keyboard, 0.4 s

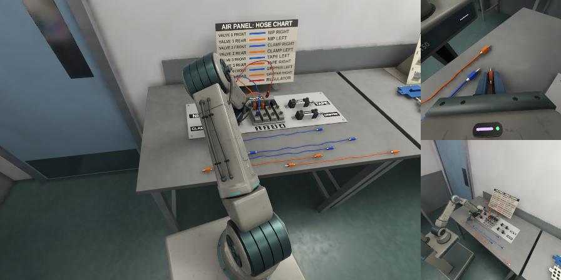R 29 642 469, -43 64 -63, -82 0 57, 13. Base. Camera 657, 0 77 64, 100 0 0

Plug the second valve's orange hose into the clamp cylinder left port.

> d5 r38 w7 i3 q2 l2 x13 B 0 0 -0.1
